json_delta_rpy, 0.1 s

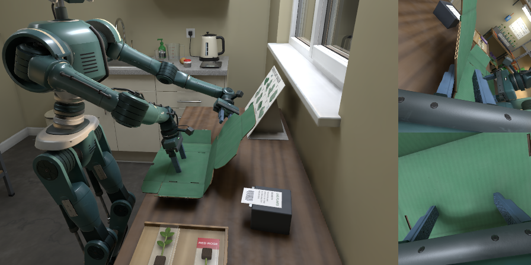R 413 1 17, 26 0 -97, -1 -100 0, 100. L 584 148 135, 1 -96 -28, -85 -15 50, 30. Base. Camera 619 -1022 618, -12 90 -41, 99 12 -2

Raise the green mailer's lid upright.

{"left": {"position": {"x": -0.6, "y": 10.7, "z": 2.8}}}
